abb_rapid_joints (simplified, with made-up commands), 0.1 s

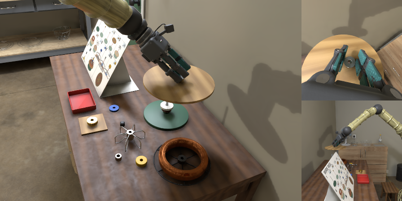R joints 134 15 16 82 -86 -59 -71, 958 -397 276, 40 -66 -64, -86 -51 -1, 33. Torso joints 583. Camera 360 -819 697, 59 54 -60, 70 -72 4
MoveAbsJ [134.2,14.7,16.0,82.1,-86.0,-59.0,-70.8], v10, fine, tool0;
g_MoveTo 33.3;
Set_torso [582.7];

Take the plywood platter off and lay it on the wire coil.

MoveAbsJ [136.0,17.5,13.3,87.1,-89.4,-56.8,-67.9], v300, fine, tool0;
g_MoveTo 19.6;
